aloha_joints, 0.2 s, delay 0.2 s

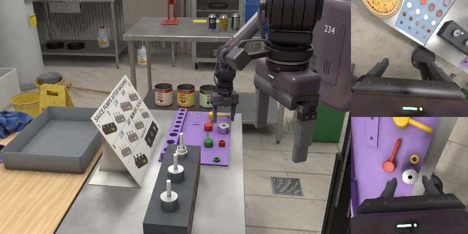R joints 82 115 -129 106 -44 -8 -9, 155 -534 872, 0 0 -100, -100 9 0, 67. L joints -19 140 27 98 -81 46 123, 456 342 1297, 0 0 -100, 0 -100 0, 110. Torso joints 858. Base. Camera 774 817 1601, -26 -86 -44, -96 29 -2
[-0.327, 2.442, 0.475, 1.713, -1.412, 0.799, 2.141, 1.00, 1.428, 2.008, -2.256, 1.846, -0.762, -0.142, -0.151, 0.61, 0.858, 0.000, 0.000, 0.000]

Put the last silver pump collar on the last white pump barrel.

[-0.327, 2.443, 0.475, 1.712, -1.413, 0.800, 2.139, 1.00, 1.415, 2.004, -2.249, 1.840, -0.757, -0.133, -0.161, 0.61, 0.857, 0.000, 0.000, 0.000]
